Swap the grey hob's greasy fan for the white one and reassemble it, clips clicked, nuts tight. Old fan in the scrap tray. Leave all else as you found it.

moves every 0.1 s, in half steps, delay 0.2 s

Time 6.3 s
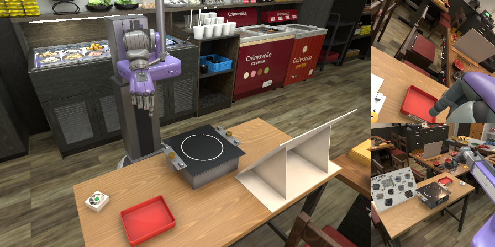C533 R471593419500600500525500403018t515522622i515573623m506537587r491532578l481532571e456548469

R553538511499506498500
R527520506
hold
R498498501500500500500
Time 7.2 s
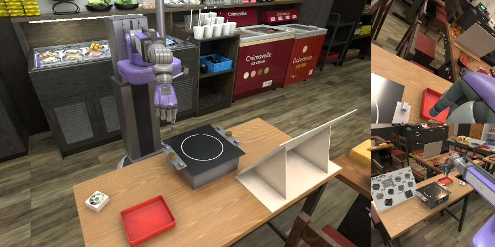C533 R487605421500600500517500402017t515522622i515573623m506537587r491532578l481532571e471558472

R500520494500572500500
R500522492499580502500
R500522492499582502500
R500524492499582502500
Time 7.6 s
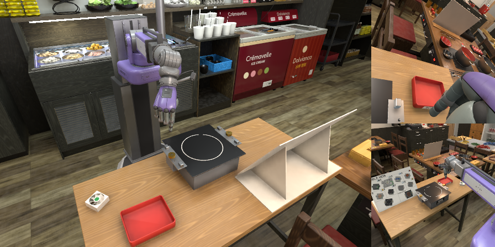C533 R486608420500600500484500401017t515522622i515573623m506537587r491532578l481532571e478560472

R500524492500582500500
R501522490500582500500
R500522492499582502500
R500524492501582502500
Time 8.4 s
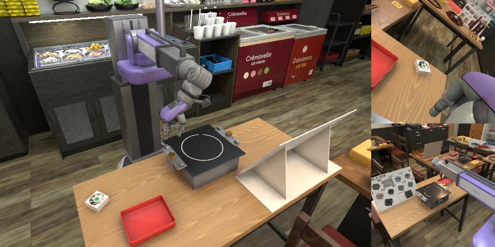C533 R487619417500600500403500475017t515522622i515573623m506537587r491532578l481532571e502569448

R498526491502580501500
R500526494502568501500
R499528496500552500500
R499522498501530498500
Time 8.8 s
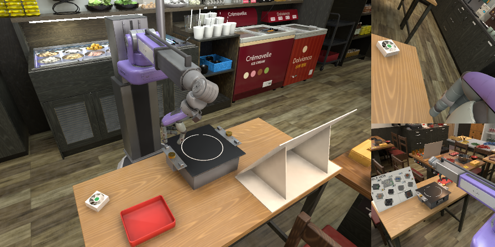C533 R487624415500600499404500528017t515522622i515573623m506537587r491532578l481532571e504573433

hold
hold
R499496502502500501500
hold
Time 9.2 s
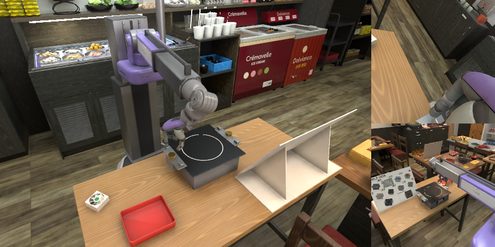C533 R487627414500600500411500545017t515522622i515573623m506537587r491532578l481532571e503576429

R498498501500500500500
hold
R498500501
R498516499
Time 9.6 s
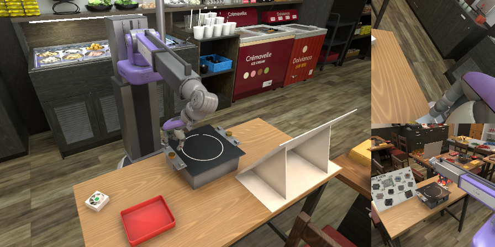C533 R487627414500600500411500545017t515522622i515573623m506537587r491532578l481532571e503576428

R495536494
R495546494
R496542499
R498526501
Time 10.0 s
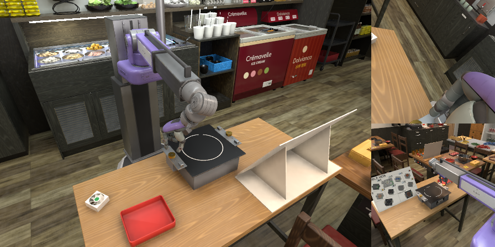C533 R487631414500600500411500545017t515522622i515573623m506537587r491532578l481532571e503579428

hold
hold
hold
hold
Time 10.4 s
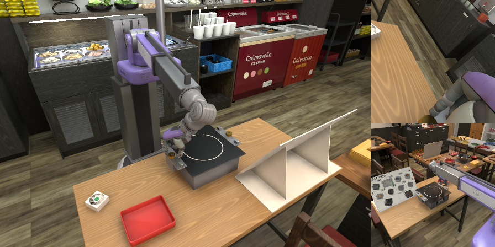C533 R486637413500600500411500545017t515522622i515573623m506537587r491532578l481532571e503584427

hold
hold
R497496503
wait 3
R499498502500498500500t500501500i500495499
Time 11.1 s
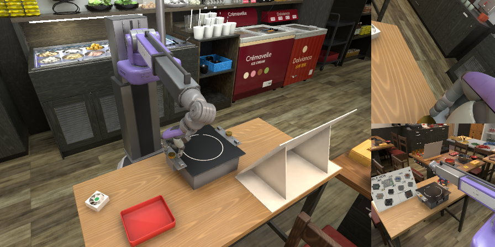C533 R486636414500600500411500545017t515522622i515573623m506537587r491532578l481532571e503584428

R498498501500496500500t500504500i500491499
Rt500505500
R498500499500496500500i500498500
R500500500t500504500i500504500
R500498500500496500500t500504500
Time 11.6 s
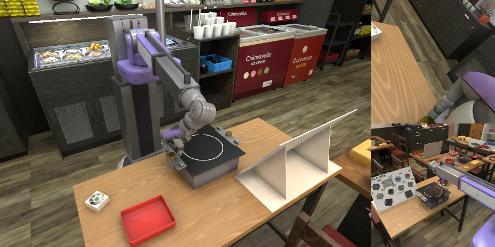C533 R486636414500600500410500543010t515526622i515566623m506537587r491532578l481532571e503584428

R499498502498496499500t500504500
R498498501498492499500t500503499i500497500m500499499r500499499l501500500
R498498501500478500500t501508497i501490499m500498496r500499496l501500497
R498498501500460500500t501514495i502484497m500498496l502499496
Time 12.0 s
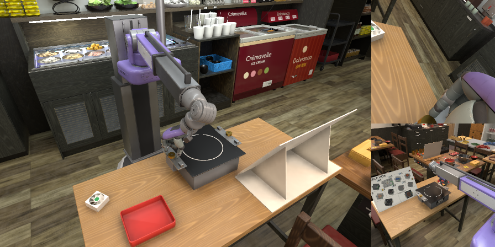C533 R486636414500600500408500540009t515529622i515569623m506537587r491532578l481532571e503584429

R499498504500430500500t501510497i502490498m500498496r500499496
R497498503500404500500t501511497i502489498m500498496r500499496l502500496
R498498501500390500500t501512497i502489498m500498496r500499496l502500496
R498498501498384499500t501514496i501487498m501499496r500499496l501499496
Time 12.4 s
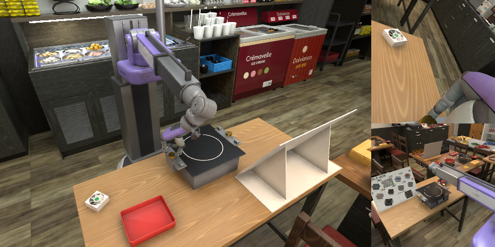C533 R486637414500600500400500500006t515530621i516567623m506534582r492530574l482531566e503584440

R499498502498384499500t501516495i501485497m501499496r500499496l501499496
R498498501498384499500m500499496r500499496l501500496
R498498501498384499500i502485497m500499496r500499496l501500497
R498498501499384498500m500499496r500499496l501500497
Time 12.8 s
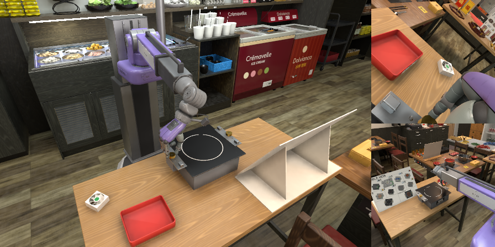C533 R486636414500600501422500437005t515530622i515567623m507533578r492529570l483530561e497583454

R499498502499386498500m500499496r500500496l500500498
R498498501499386498500
R498498501499384498500m500500497r500500497
R498498501499384498500
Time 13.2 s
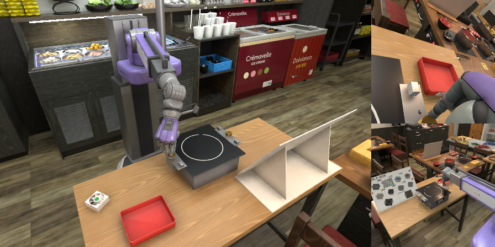C533 R486636414499600501487501401004t515530622i515567623m507532573r492528566l483530557e480583465

R498498499499384496500
R498498499501384496500
R500498500501384496500
R500498500501384496500
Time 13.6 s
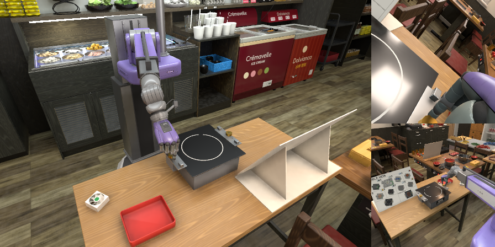C533 R486636414499600500560501420004t515530622i515567623m507532571r492528565l483530557e464583460

R500498500501384496500
R500498500502384499500
R500498500502384499500
R500498500502382499500
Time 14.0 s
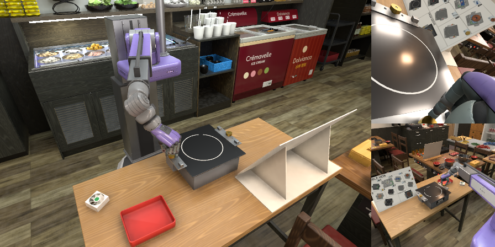C533 R486636414499600499600501493004t514530622i515566623m507532571r492528565l483530557e455583437

R500498500502382499500
R502498501504386501500
R502498501504402501500
R501498502504422501500
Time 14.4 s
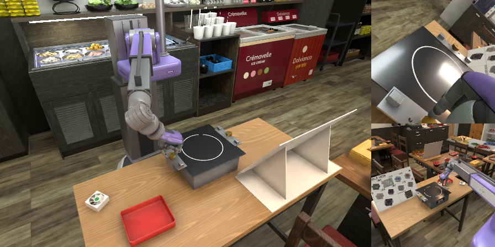C533 R486636414500600498582501558004t515530622i515566623m507532571r492528565l483530557e460583422

R499498502502454501500
R499498502502480501500
hold
hold
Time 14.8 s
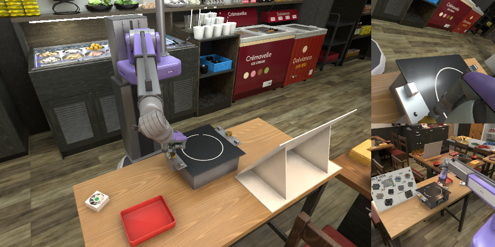C533 R486636414500600499548500588004t515530622i515566623m507532571r492528565l483530557e471584413

R499500502500506500500t501512496i501489498
R499500502500514500500t500504499i500496500r500500499
R499500502500536500500t500499500i500501500r500500499
R500500500500560500500r499500500
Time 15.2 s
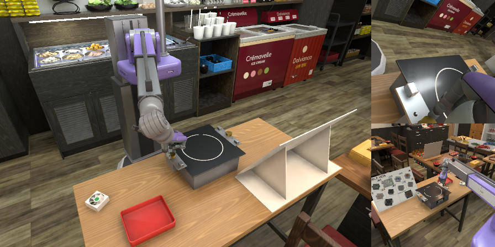C533 R486636414500600500550500587005t515529622i515566623m507532571r492528565l483530557e471584412

R499500502500588500500t501500500i500501500r499500500
R498498501500610500500t501499500i500502500r500500499
R497498503498620499500t501497500i500503500r501500500
R498498501498624499500t501494500i500507500m500500503r500500503l500500503
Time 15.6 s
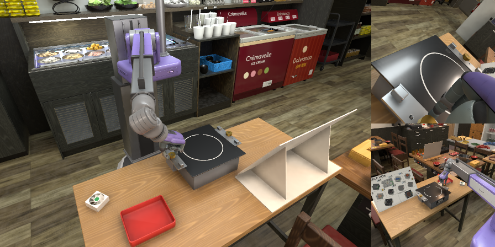C533 R486637413499600500588501548008t514527622i515568623m507532571r492528565l483530557e461584421

R499498502498624499500i500505500m500501507r499501506l500500505
R499496502498626499500t500497500m500501509r499501505l500501509
R499496504496626499500m499503510r499503506l500501506
R499496504496624499500r500502505
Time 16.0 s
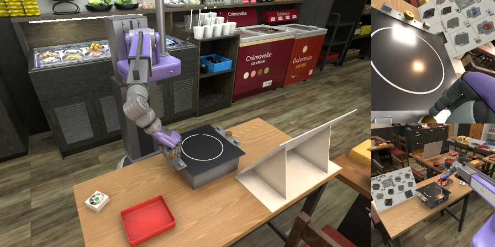C533 R486637413499600502598501479016t515522622i515573623m507532575r492529570l483530561e456584437

R499496502496620501500m499503506r500501503l500501502
R500496500496620501500m500501503r500501503l500501502
R500496500496616501500m500501503r500500503l500501505
R502498501498614501500
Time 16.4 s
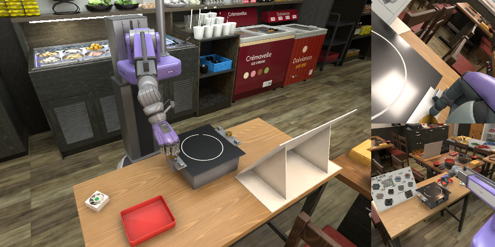C533 R486637414500600502542502409018t515521622i515574623m506535585r491531576l482532566e465583461

R502498501497616503500r500500501
R500496500499620504500
R498496499499624504500
R499496498499624504500
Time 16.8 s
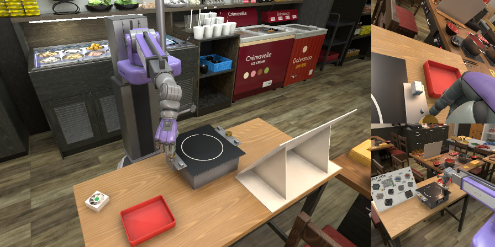C533 R486637414501600501477501403018t515521622i515574623m506536587r491531579l482532570e477583465

R499496498499624504500
R500496500499626504500
R500498500501626502500
R500498500501624502500
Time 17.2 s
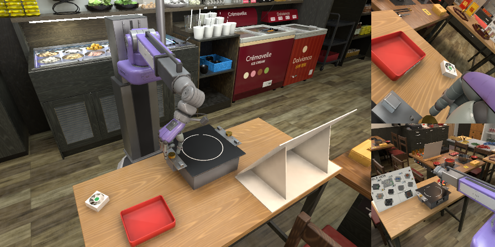C533 R486637414501600499408501461018t515521622i515574623m506536587r491531579l482532570e499584451

R498496499504610501500
R498496499504592501500
R498496501504560501500
R498498501502530501500
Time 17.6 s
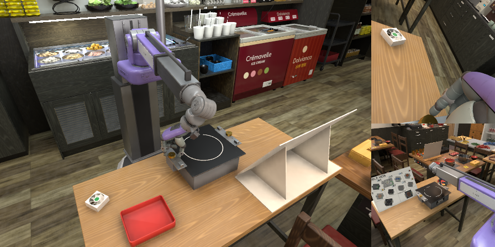C533 R486637414500600499403501526018t515521622i515574623m506536587r491531579l482532570e503584435

hold
hold
R500498500500498500500t500501500
R500498500500496500500t500505500i500496500
Rt500505500i500495500
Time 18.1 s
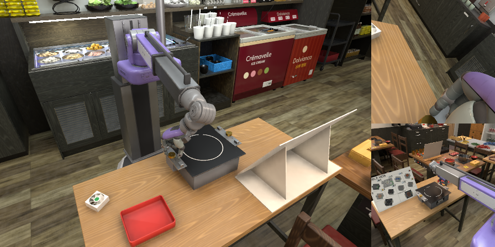C533 R486637414500600500411500545018t515521622i515574623m506536587r491531579l482532570e503584428

R498498501500496500500t500505500i500495500
R498498501500496500500t500505500i500494500
R498498501500496500500i500494499
R499498502500496500500t500504500i500499500
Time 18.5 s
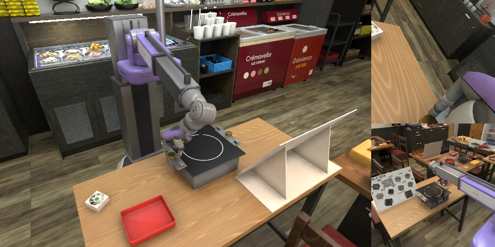C533 R486637413500600500410500543011t515526622i515569623m506536587r491531579l482532570e503584428

R499498502500492500500t500504498i501494499r500500499
R499498502500478500500t500509497i501489498m500499496r500499496l501500498
R498498501500460500500t500513496i502483497m500498496l501499496
R498498501500430500500m500498496r500499496
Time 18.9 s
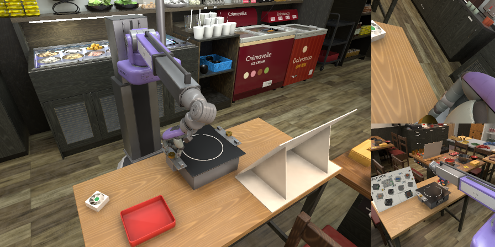C533 R486637413500600500408500540008t516529622i515568623m506536587r491531579l482532570e503584429

R498498501500406500500i502485497m500498496r500499496l501499496
R499498502498390499500t502513496m500498496r500499496l501499496
R499498502498386499500i502487497m501499496r500499496l501500496
R499498502498384499500m501499496r500499496l501500496
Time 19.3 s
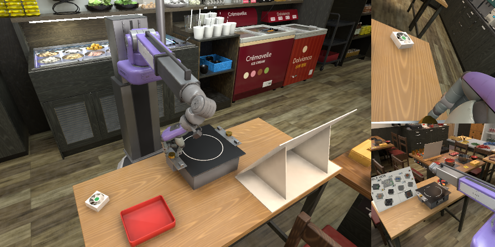C533 R486637413500600501400500499006t515529622i515565623m506534582r492530574l483531565e503584440

R499498502498384499500m500499496r500499496l501500496
R499498502498384499500m500499496r500499496
R499498502499384498500m500499496r500499496l500500498
R499498502499382498500m500500496r500500496l500500498
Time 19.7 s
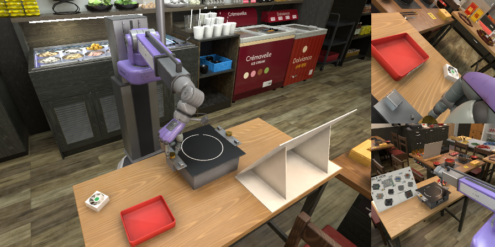C533 R486637414500600501429500430005t515529622i515566623m507532577r492529570l484531560e493584458

R498498501499384498500
R498498501499386498500
R498498499499386498500t501512496i502485497m500500497r500500497
R498498499499386496500
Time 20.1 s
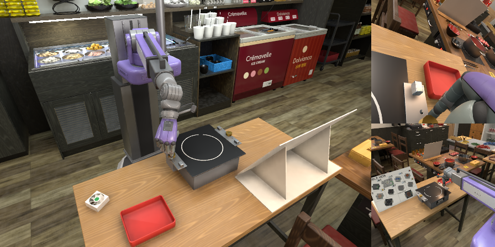C533 R486637414499600501507501400005t515530622i515567623m507532572r492528566l484531556e472583464

R498498499499384496500
R500498500501384496500
R500498500501384496500
R500498500501384498500
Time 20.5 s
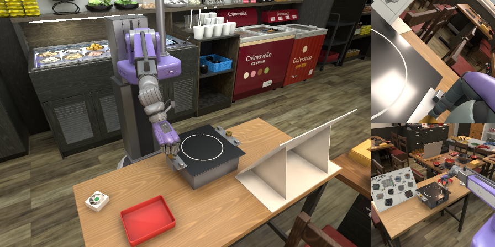C533 R486637414499600500574501433005t515530622i515566623m507532570r492528565l484531556e458583452

R498498499502384499500
R500498500502384499500
R500498500504384499500
R500498500502384499500
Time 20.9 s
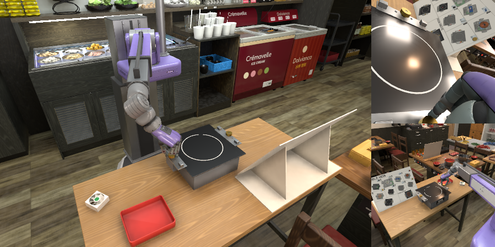C533 R486637414499600499600501494005t515529622i515566623m507532569r492528565l484531556e456583437

R500498500502386499500
R500498500504400501500
R500498500504422501500
R500498500502454501500
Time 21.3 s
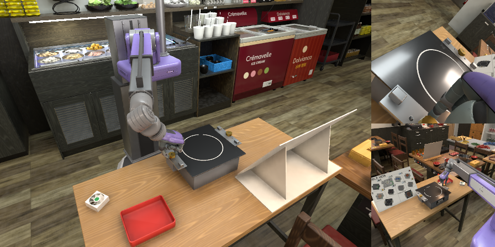C533 R486637414501600499570501571005t515529622i515566623m507532569r492528565l484531556e467584415

R500498500502480501500
hold
hold
R499498502500506500500t500510497i501490498
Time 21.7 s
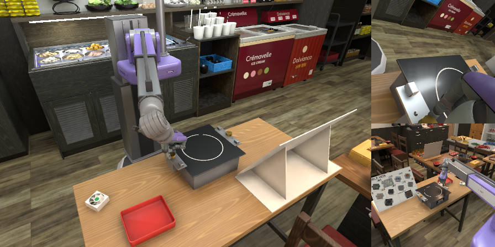C533 R486637414500600500548500588005t516529622i515566623m507532569r492528565l484531556e471584412

R499496502500514500500t500503499i500497499r500500499
R499496502500536500500t500499500i500501500r500500499
R500498500500560500500r499500500
R498498501500590500500t500499500i500501500r499500500
